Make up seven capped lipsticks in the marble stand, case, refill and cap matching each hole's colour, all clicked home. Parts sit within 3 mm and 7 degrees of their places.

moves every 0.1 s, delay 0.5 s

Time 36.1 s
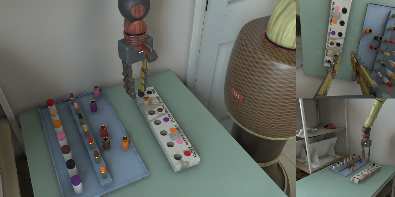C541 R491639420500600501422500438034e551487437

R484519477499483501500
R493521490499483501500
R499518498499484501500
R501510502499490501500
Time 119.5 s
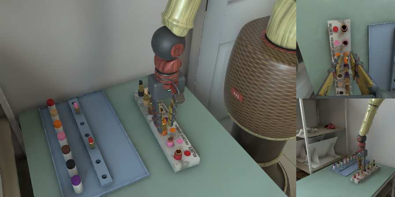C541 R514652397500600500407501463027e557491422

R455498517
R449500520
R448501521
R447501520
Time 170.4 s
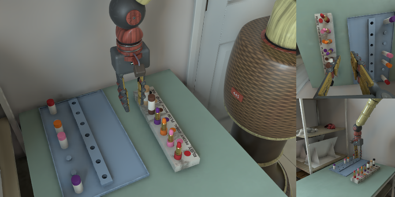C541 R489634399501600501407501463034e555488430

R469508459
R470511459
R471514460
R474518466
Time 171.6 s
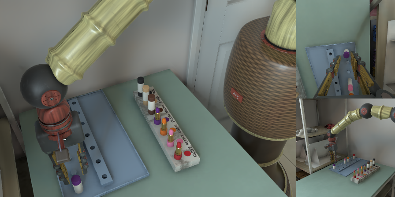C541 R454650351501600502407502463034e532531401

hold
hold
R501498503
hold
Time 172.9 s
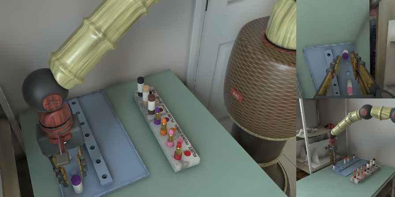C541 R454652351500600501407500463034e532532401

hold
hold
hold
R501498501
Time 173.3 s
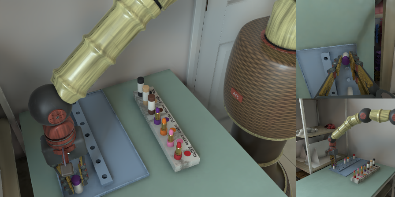C541 R454661351501600500407501463022e530537401

hold
R501497501
R501497501
hold
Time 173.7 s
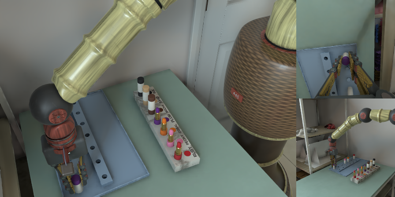C541 R454661351500600500407500463021e530537401

R501498501
hold
R501492501
R501482502
R507473508
R517469519
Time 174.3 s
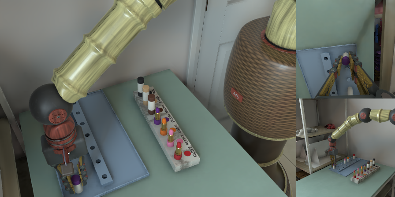C541 R454660351500600500407500463021e530537401

R527469528
R533473535
R537479538
R538484540
R538486540
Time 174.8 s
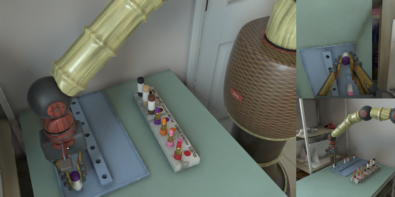C541 R455655352500600500407500463021e532531402

R538487541501500499500
R538488540
R539489541
R539491541
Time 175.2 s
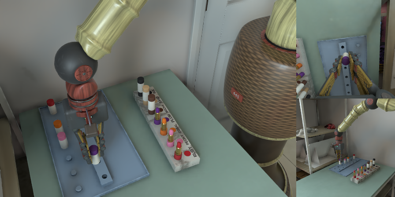C541 R468644365499600499407499463021e541511410

R538492541
R537494540
R535495537
R528497530
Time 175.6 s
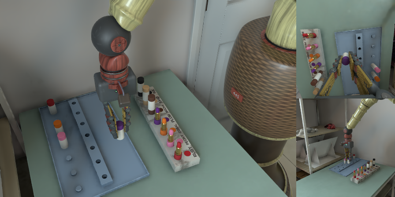C541 R484639382499600499407499463021e551496419

R520500521
R511501512
hold
R501499502
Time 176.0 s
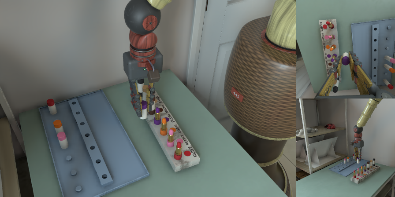C541 R500636399499600500407499463021e560486429

hold
hold
R501502501
R501507501
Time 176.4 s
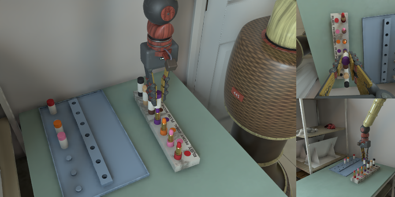C541 R509636409500600500407500463021e565483434

R501514501
R500518501
R501519501
R500516501
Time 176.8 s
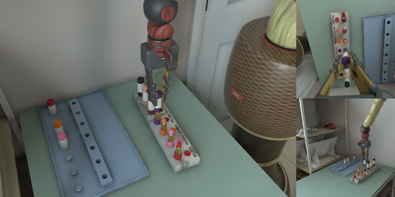C541 R509636409500600500407500463021e565483434

R502512502
R501507502
R501505501
R500504501
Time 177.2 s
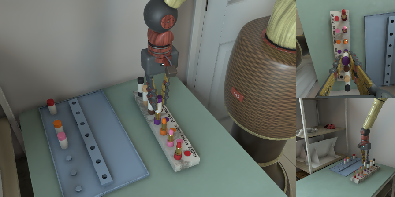C541 R509643409500600500407500463021e561487432

R500502501
hold
hold
R501502501
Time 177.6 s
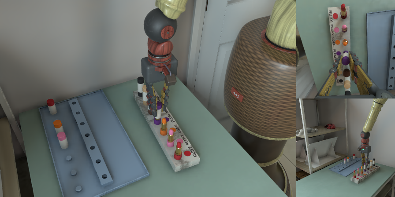C541 R509648409500600500407500463021e559489431

R501505501
R500507501
R501509501
R501509501
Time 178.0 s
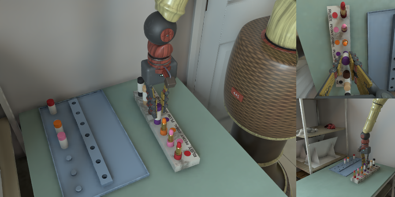C541 R509650409500600500407500463021e558491431

hold
hold
hold
R502504501500500500513
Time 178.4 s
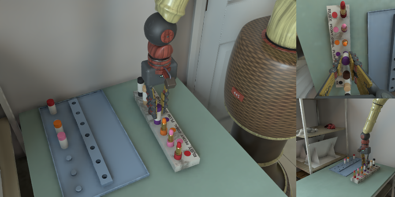C541 R509651409500600500407500463021e557491430

R502500502
R502499502
hold
hold
hold
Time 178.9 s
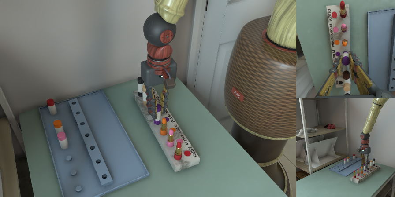C541 R509651409500600501407500463021e556492430

hold
hold
hold
hold
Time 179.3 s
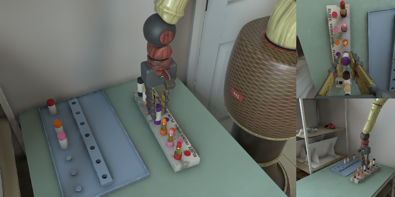C541 R509651409501600501407501463029e557491430

hold
R501488501
R501476501
R500469501
R497471501
R483479499
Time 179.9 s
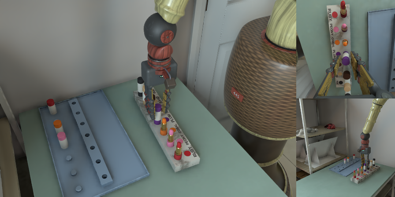C541 R509651409500600501407501463034e557491430

R467487498
R455495497
R448498496
R445499497
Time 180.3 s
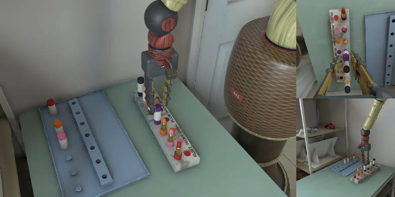C541 R509641409500600500407500463034e562486432

R445500497
R446501497
R446503496
R446504496
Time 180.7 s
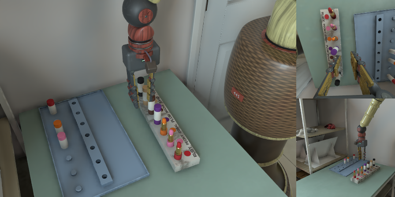C541 R494637407501600501407501463034e558487433

R446507496
R446508496
R447510496
R452513496
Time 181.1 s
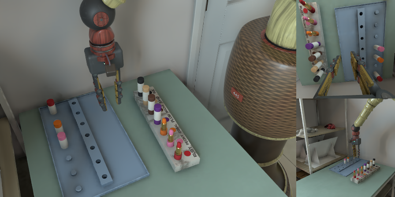C541 R470638405501600501407501463034e545497431

R460516497
R473516498
R486514499
R495507500
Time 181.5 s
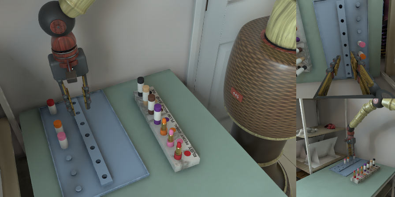C541 R443642403501600501407502463034e528516429

hold
hold
hold
hold
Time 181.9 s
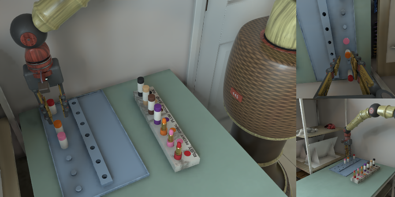C541 R431648402501600501407502463034e521529428

hold
R501499500
R502499499
hold
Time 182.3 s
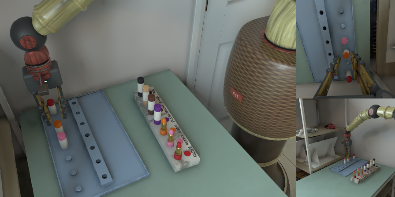C541 R430650402500600501407501463034e520532428

R501498500
hold
hold
R500509501
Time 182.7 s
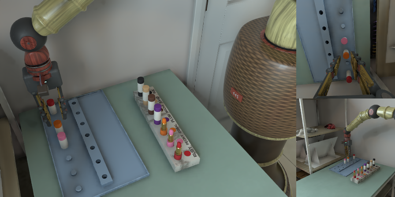C541 R430650402500600501407501463034e520532428

R500520500500500501465
R501525500
R501520500
R501510501
hold
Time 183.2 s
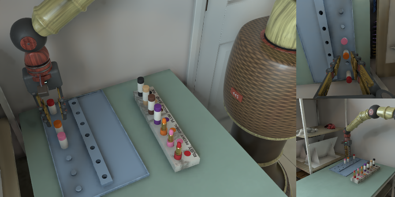C541 R430650401500600501407501463034e520532428

hold
hold
hold
hold
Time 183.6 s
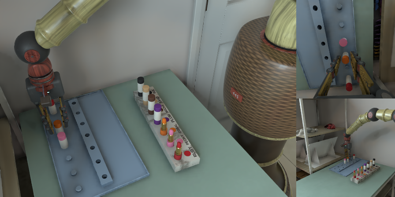C541 R429659401500600501407500463031e518538427

R501489500
R504478500
R514470500
R528470499
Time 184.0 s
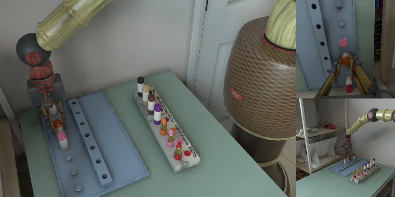C541 R430660401500600501407500463022e518539427

R539473498500500499500
R547477498
R550482497
R551485497
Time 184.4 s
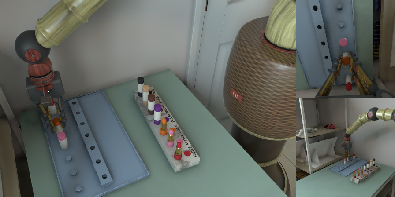C541 R430657401499600500407500463021e519535428

R551487497
R551488498
R552489498
R552490498
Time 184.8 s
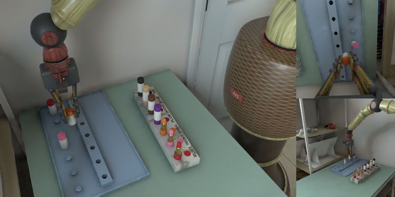C541 R445646401499600500407499463021e528517428

R552491497
R552492498
R552493498
R551494498
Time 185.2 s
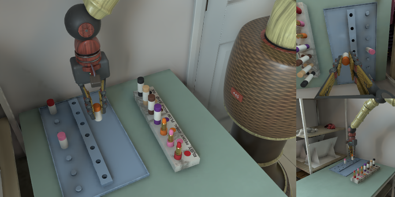C541 R466641400499600500407499463021e541502428

R547495498
R542497499
R531499499
R520501500
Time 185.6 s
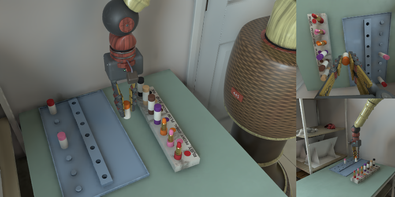C541 R488637398499600501407499463021e554491428

R509500501
R503499501
hold
hold
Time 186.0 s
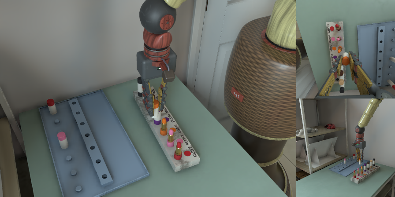C541 R508636398499600501407500463021e566484428

hold
hold
R500498502
Re494497497
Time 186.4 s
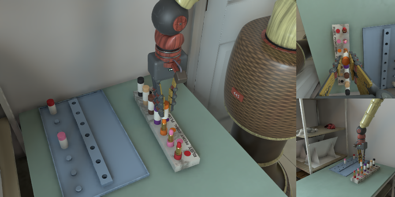C541 R514636397500600501407500463021e568483428

R500498502
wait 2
R501503501
R501508501
R501514501
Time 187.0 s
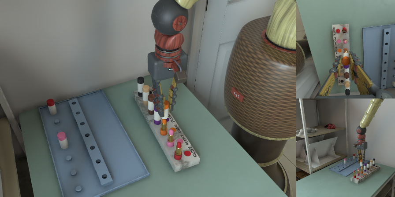C541 R514636397500600501407500463021e568483428

R500518501
R501519502
R501516502
R501510501
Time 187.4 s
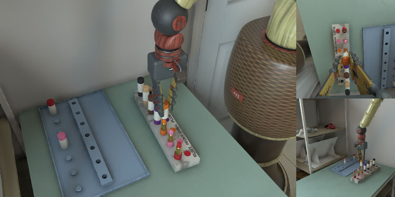C541 R514637397500600501407500463021e567483428

R501507501
R501506501
R501505502
hold
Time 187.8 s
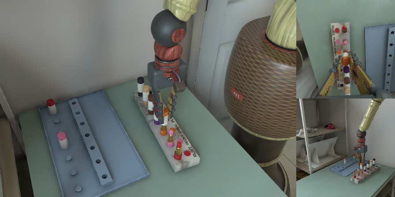C541 R514645397501600501407501463021e563488425

R500499501
hold
hold
R500502501
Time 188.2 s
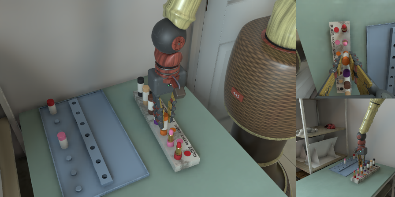C541 R514649397500600501407500463021e560490424

R500505501
R501507501
R501509502
R501509502
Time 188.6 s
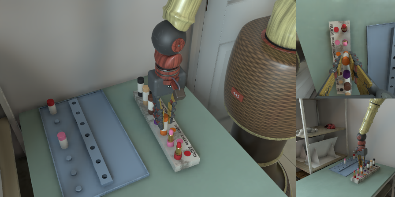C541 R514650397500600501407500463021e560491424

R501509501
hold
hold
R502504502499500500513
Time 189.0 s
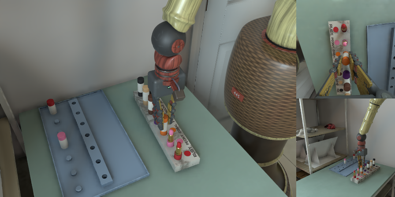C541 R514651397500600501407500463021e559491423

R502500502
R503499502
hold
hold
